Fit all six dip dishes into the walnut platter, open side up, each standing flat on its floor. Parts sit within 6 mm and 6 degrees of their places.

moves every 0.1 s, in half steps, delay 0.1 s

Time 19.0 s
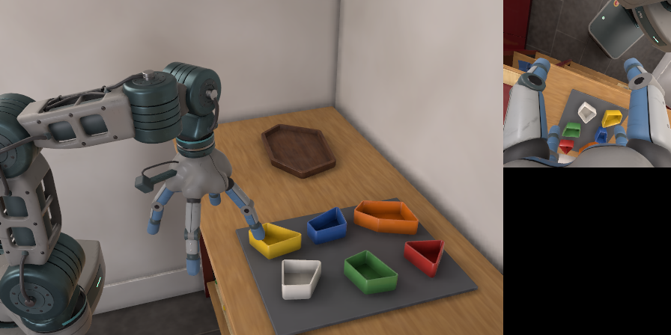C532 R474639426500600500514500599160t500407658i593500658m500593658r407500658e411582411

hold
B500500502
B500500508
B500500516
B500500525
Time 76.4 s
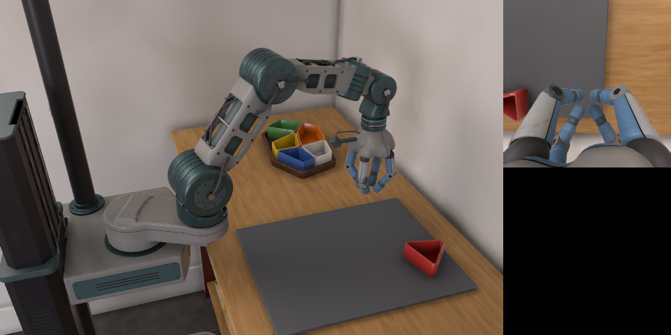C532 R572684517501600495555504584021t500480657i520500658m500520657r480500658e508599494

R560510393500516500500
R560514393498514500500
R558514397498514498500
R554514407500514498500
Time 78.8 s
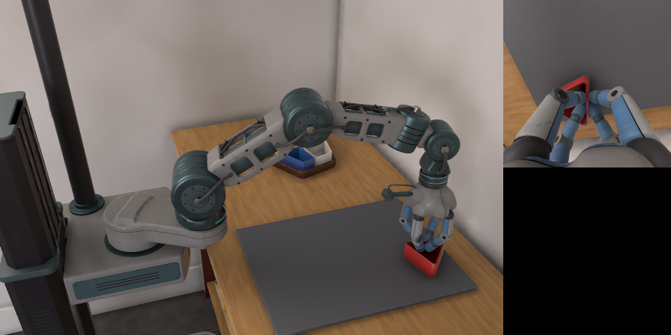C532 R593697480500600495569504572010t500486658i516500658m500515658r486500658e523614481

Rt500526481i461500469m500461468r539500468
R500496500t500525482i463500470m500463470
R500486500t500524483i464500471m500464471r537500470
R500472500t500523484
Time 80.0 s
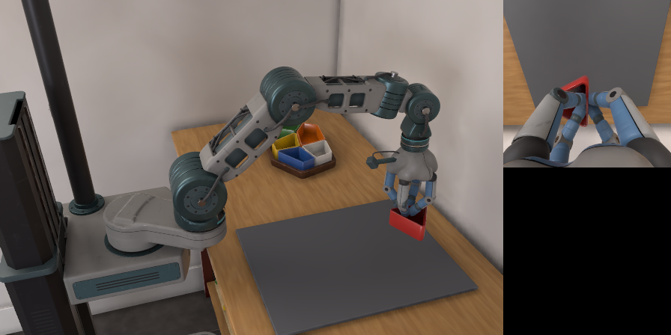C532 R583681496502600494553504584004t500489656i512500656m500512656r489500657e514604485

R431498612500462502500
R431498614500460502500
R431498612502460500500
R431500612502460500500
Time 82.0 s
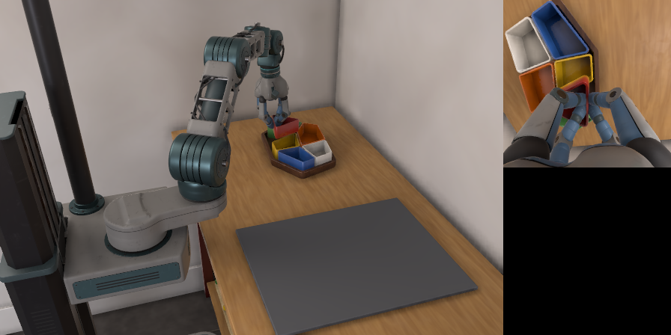C532 R510683617505600500422504563004t500489656i512500656m500512656r489500657e482605549

R489502521502492498500
hold
Rt500523485i464500472r537500469
R500498500
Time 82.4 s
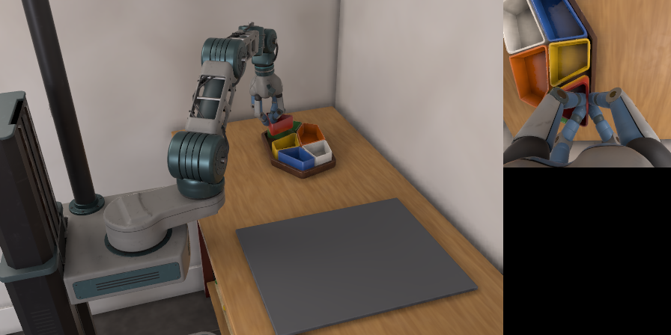C532 R508684621505600501419504558004t500489656i512500656m500512656r489500657e480608554

hold
R500506500502502500500
R500516500502502502500
R502526498
R502530498
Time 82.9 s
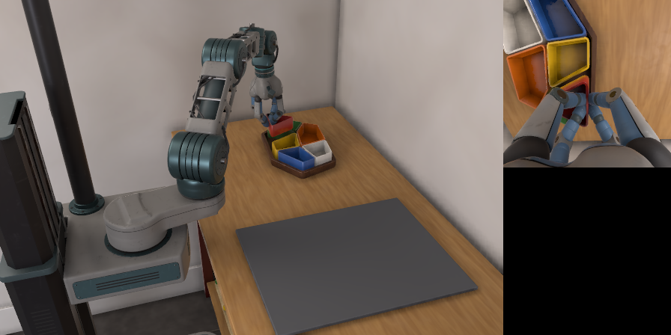C532 R508685621505600501419503559004t500489656i512500656m500512656r489500656e481608554

R502532500502500500500
R500534500
R500530500
R498524500
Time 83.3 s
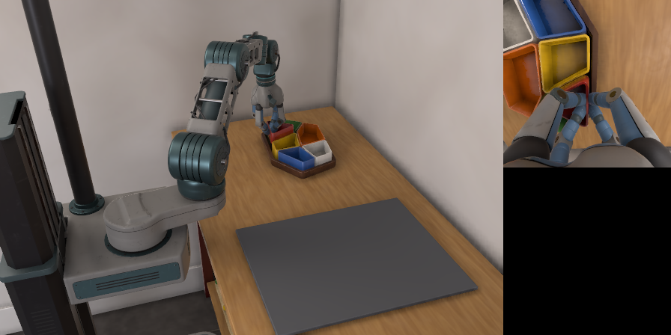C532 R508694621504600502420502559004t500489656i512500656m500512656r489500656e482611555

R498518498
R500512500
R500506500
R500502500
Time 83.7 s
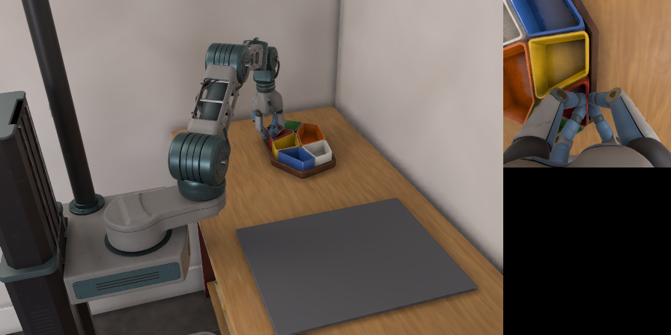C532 R508697621504600502419502559004t500489656i512500656m500512656r489500656e482612555

R500500500
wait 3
Rt500512493i480500488m500480487r521500486
Rt500499500i499500500m500501500r499500500
Rt500498500i502500500m500502500r498500500
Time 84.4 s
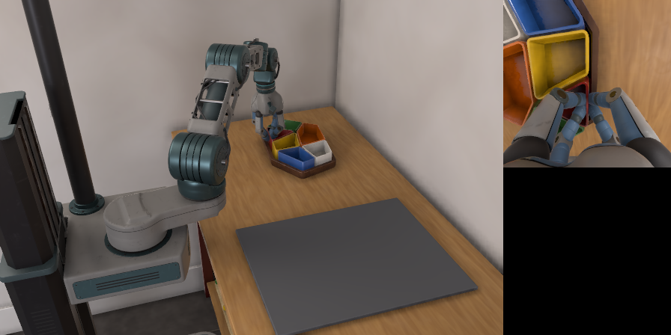C532 R508698621504600502419502559006t500488656i513500657m500513657r488500657e482612555

Rt500496500i504500500m500504500r496500500
Rt500496499i504500499m500504499r496500499
hold
R500496500
R500488500t500499500i501500500m500501500r498500500
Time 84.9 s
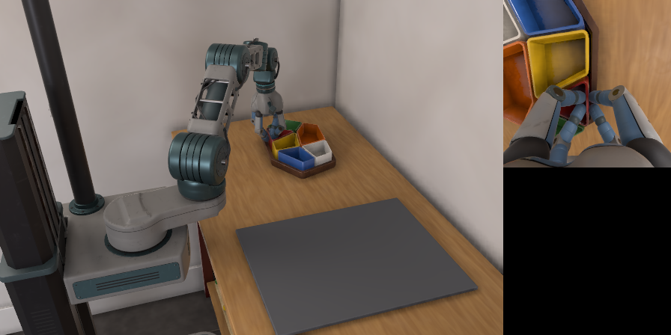C532 R508697621504600502419502559015t500483656i517500656m500518656r483500656e482612555

R500476498t500498501i502500501m500501501r497500501
R500460498t500498502m500502501e498494492
R498450498t500491502i509500501m500509501r491500501
R493448490t500480501i520500501m500520501r480500501
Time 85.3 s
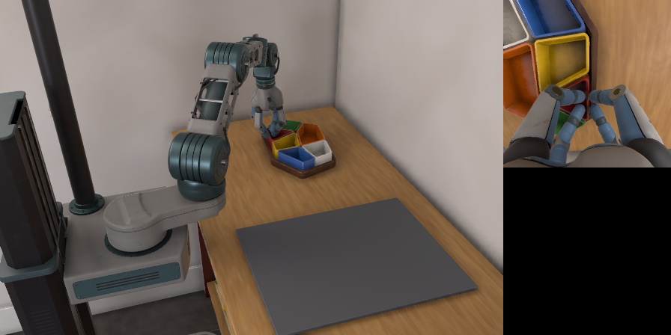C532 R508692621504600502419502559019t500481656i519500657m500519657r481500657e482610554

R485448477498500502500t500481500i519500500r481500500
R473432454498500504500i514500500m500514500
R462414438498500504500m500506500
R456404427498500504500
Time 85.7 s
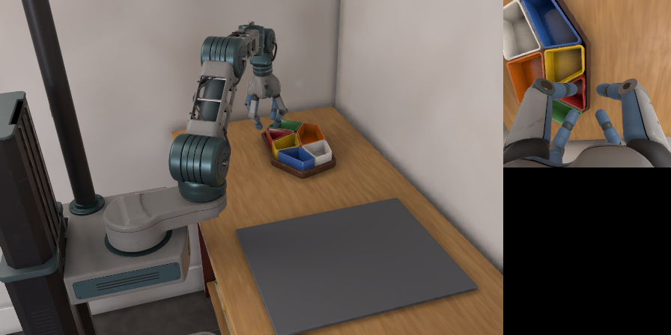C532 R505680616503600502419502559056t500462657i537500657m500537658r463500657e480604547

R458406429498500506500
R469424446
R480446465496500504500
R489472483
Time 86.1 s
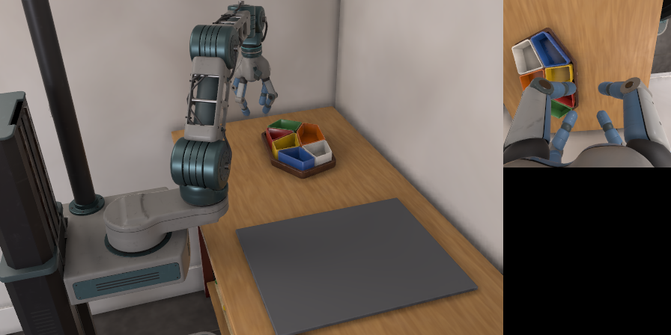C532 R496659601501600501420500559060t500460657i540500657m500539658r461500657e476592531

hold
hold
hold
hold
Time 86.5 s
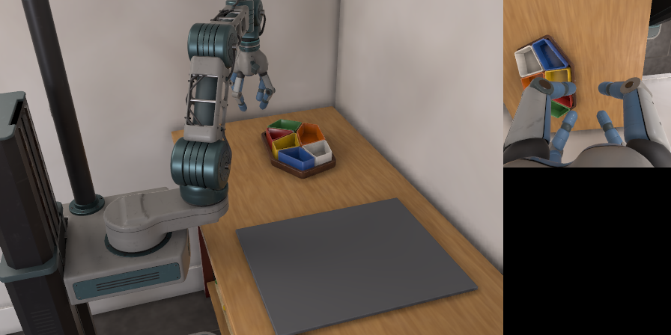C532 R495657600500600500419500559060t500460657i540500657m500539658r460500657e476592531

hold
hold
hold
hold
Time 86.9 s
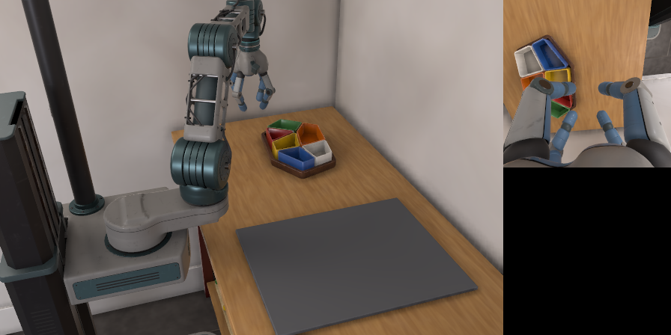C532 R495657600500600500419500559060t500460657i540500657m500539658r460500657e476592531

hold
hold
hold
hold
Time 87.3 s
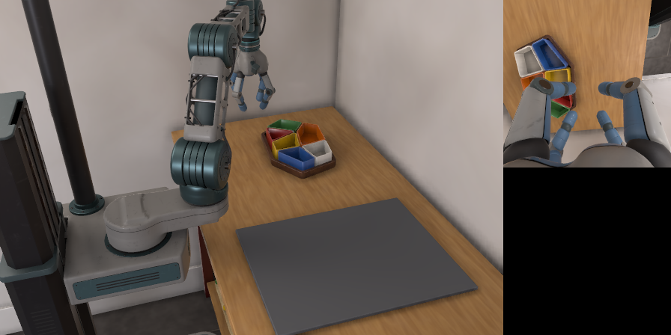C532 R495657600500600500419500559060t500460657i540500657m500539658r460500657e476592531

done
